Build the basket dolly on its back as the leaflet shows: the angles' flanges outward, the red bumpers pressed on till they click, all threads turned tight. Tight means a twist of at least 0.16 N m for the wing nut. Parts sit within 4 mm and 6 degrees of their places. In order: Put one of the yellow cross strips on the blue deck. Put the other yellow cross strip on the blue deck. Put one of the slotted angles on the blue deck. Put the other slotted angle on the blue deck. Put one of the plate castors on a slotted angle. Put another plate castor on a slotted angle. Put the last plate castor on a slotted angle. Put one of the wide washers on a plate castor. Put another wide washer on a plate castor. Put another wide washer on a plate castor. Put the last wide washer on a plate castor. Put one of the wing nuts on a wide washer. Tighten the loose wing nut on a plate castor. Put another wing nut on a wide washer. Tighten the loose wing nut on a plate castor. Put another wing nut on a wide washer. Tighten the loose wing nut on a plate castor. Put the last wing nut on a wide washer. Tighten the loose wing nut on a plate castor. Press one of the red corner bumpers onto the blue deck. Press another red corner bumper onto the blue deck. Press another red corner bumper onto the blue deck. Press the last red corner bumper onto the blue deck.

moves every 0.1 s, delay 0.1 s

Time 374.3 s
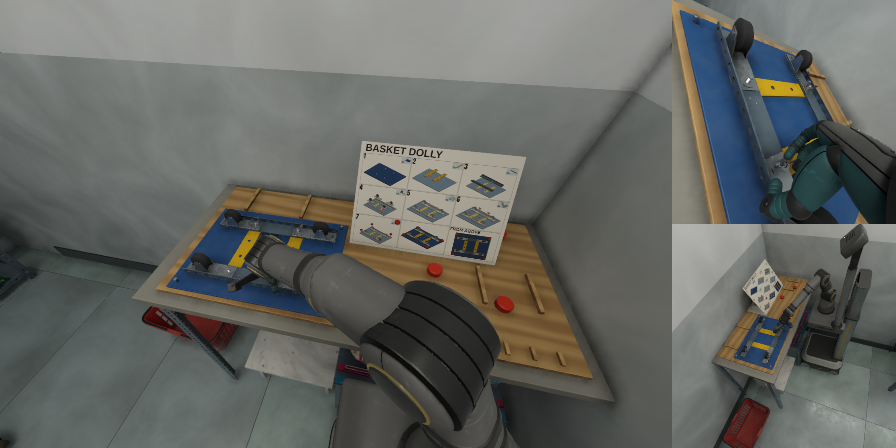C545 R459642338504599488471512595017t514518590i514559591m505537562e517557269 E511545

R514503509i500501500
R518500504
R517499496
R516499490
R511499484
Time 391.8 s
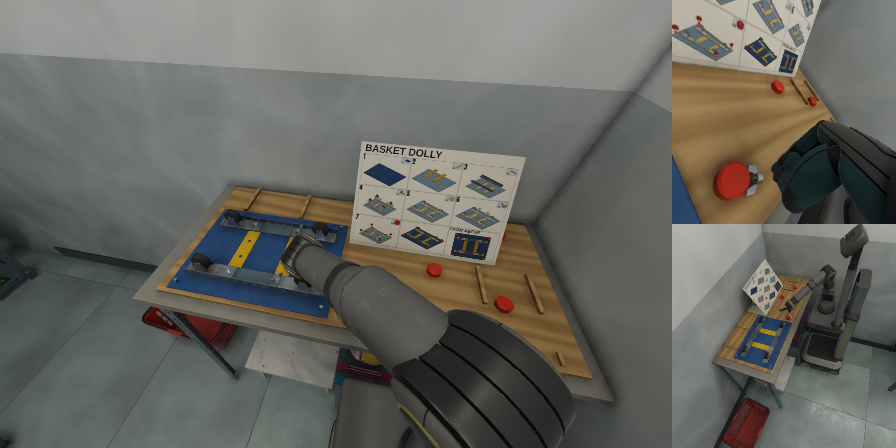C545 R510637324501600500599499511000t519538568i514543605m505537563e521553259 E511545

R497520501
R499517501
R500513501
R502507499
R505502498
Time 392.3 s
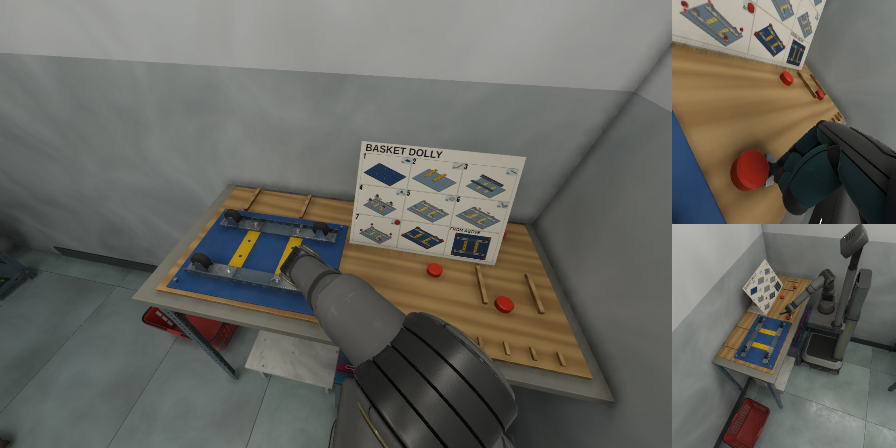C545 R509645324500600500599500510000t518537568i514540605m505537563e515556260 E511545

R506500496
R507499496
R506499496
R507499496
R507500497
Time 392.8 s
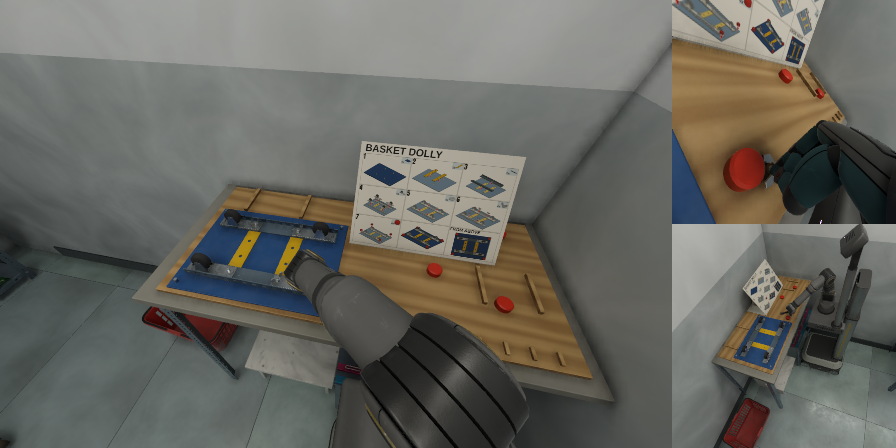C545 R510646322500600500599500510000t518537568i514540605m505537563e517555260 E511545

R506500497
R506501496
R506500496
R505496497
R503490499
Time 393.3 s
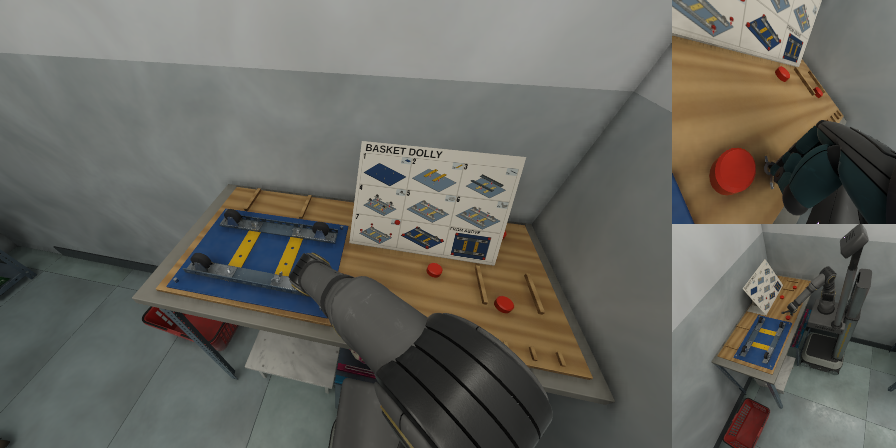C545 R513646320500600500599500510000t518537568i514540605m505537563e519554259 E511545

R502484500
R501479500
R501474500
R502472501
R502479501
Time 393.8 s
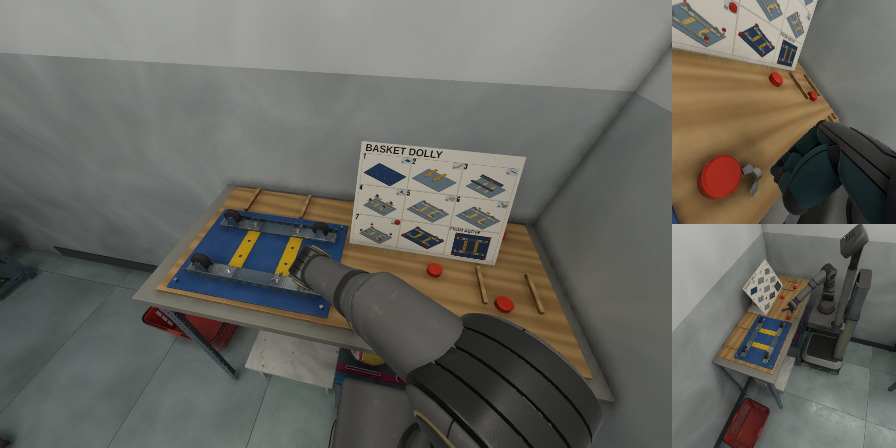C545 R513639320500600500599500510000t518537568i514540605m505537563e525552258 E511545

hold
hold
hold
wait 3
R500501501
hold
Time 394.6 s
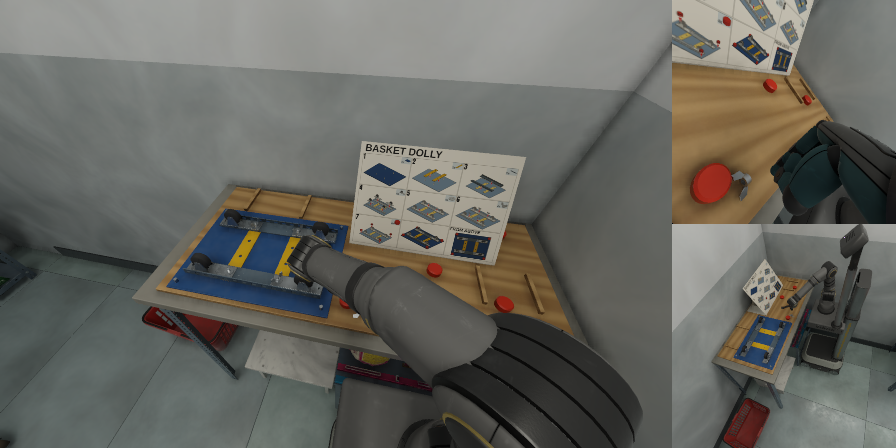C545 R514634320500600500599500510000t518537568i514540605m505537563e528551258 E511545

hold
hold
hold
R501508501
R500516502
R500523503499499500500
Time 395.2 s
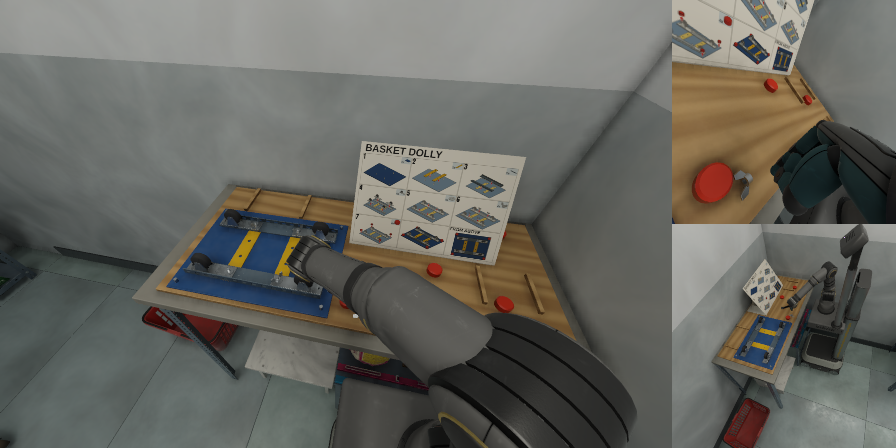C545 R513635320500600500599500510000t518537568i514540605m505537563e527551258 E511545

R500523504
R501519503
R501513502
R501509500
R501507500
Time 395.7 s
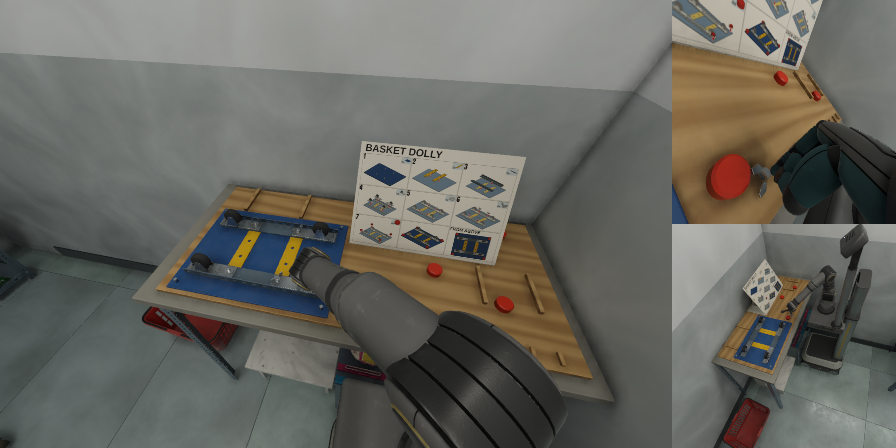C545 R513644321500600499599500511000t518537568i514540605m505537563e520553259 E511545

hold
R501502501
R503501500
R505500500
R506500500
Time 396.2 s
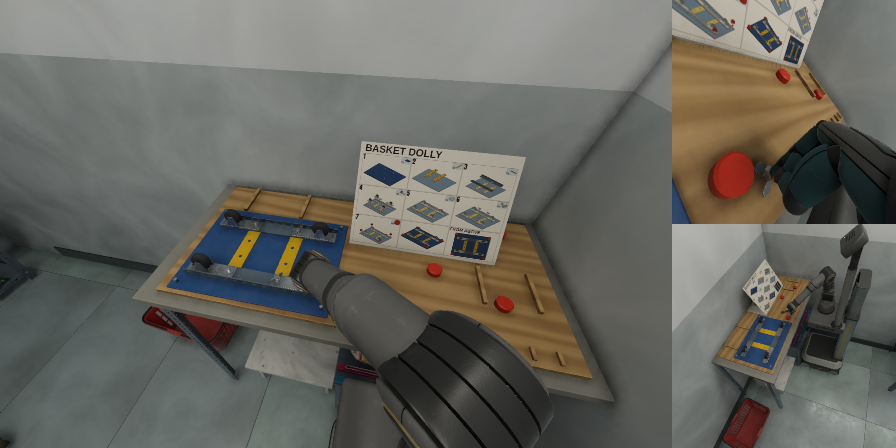C545 R513646321500600499599500511000t518537568i515539604m505537563e519554260 E511545

R507500500i500502501
R507501500
R507501499
R507501500
R507500500
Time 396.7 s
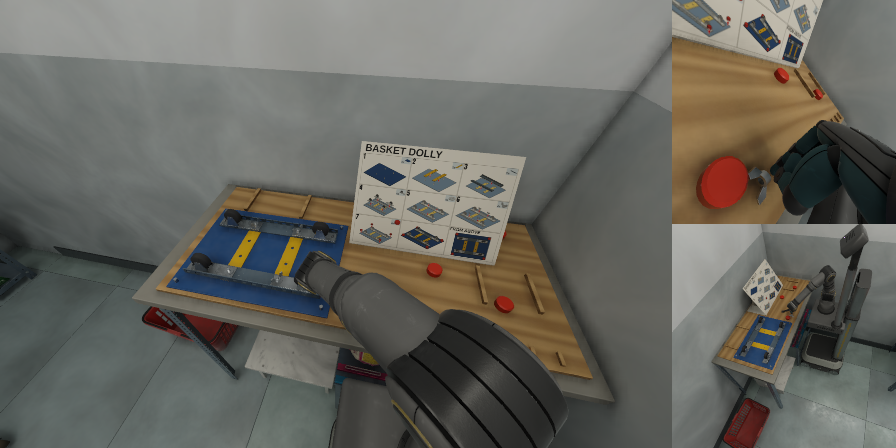C545 R516646321500600499599500511000t518537568i515540605m505537563e521553260 E511545

R506497500
R505492500
R503485500
R502479500
R501473501
